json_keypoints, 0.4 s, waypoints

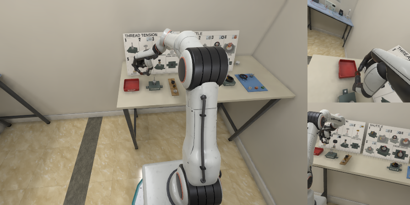R 721 147 113, -2 14 -99, 56 82 10, 8, tips 24 45 155, 25 84 157, 9 63 92, -15 60 82, -31 58 74. Camera 18 147 642, 64 -8 -77, -12 -99 0
{"arm": {"points": [724.1, 130.8, 232.2, 713.5, 135.8, 111.9, 729.0, 158.4, 114.7], "thumb": [24.1, 44.7, 154.9], "index": [25.2, 84.3, 157.0], "middle": [9.0, 62.9, 91.6], "ring": [-14.6, 59.6, 81.8], "little": [-30.6, 58.1, 74.0]}}

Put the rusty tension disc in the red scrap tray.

{"arm": {"points": [733.2, 202.4, 181.6, 733.3, 219.2, 62.4, 746.6, 233.7, 66.1], "thumb": [24.3, 48.8, 153.4], "index": [26.0, 80.2, 154.7], "middle": [9.0, 62.8, 91.9], "ring": [-14.4, 59.3, 81.9], "little": [-30.0, 58.0, 73.9]}}
